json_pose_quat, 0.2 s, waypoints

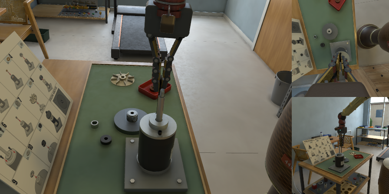R 586 -137 255, 0 0 -100, -94 34 0, 4. Base. Camera 790 340 568, -27 -77 -57, -95 29 6
{"arm": {"position": [0.586, -0.137, 0.255], "rotation": [0.001, -0.574, 0.819, 0.001], "gripper": 0.004}, "base": [0.000, 0.000, 0.000]}

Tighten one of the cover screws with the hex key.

{"arm": {"position": [0.589, -0.137, 0.256], "rotation": [0.000, -0.769, 0.639, -0.001], "gripper": 0.000}}
